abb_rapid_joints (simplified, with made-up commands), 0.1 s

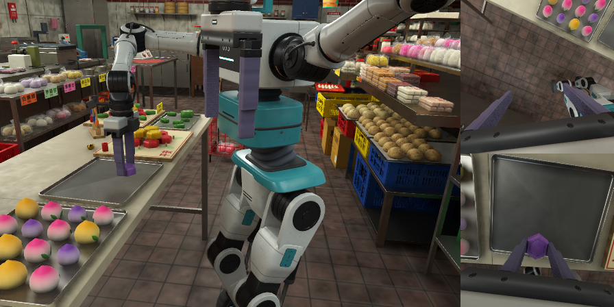R joints 96 27 -113 103 -89 69 111, 429 -100 58, 0 0 -100, -59 -81 0, 50. L joints 9 117 8 113 122 -95 25, 326 408 323, 0 0 -100, 0 -100 0, 128. Torso joints 377. Base. Camera 562 933 467, -40 -85 -34, -91 41 2
T_ROB_R: MoveAbsJ [96.3,26.8,-113.3,102.7,-88.9,68.9,110.7], v10, fine, tool0;
T_ROB_R: g_MoveTo 50.4;
T_ROB_L: MoveAbsJ [9.1,117.3,8.3,113.3,121.9,-94.6,24.5], v10, fine, tool0;
T_ROB_L: g_MoveTo 128.0;
Set_torso [376.5];
Set_base [0.0,0.0,0.0];

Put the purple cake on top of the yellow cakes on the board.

T_ROB_R: MoveAbsJ [100.7,37.8,-115.1,112.0,-88.6,69.6,111.2], v500, fine, tool0;
T_ROB_R: g_MoveTo 48.9;
T_ROB_L: MoveAbsJ [9.2,117.2,8.2,113.3,121.8,-94.6,24.5], v10, fine, tool0;
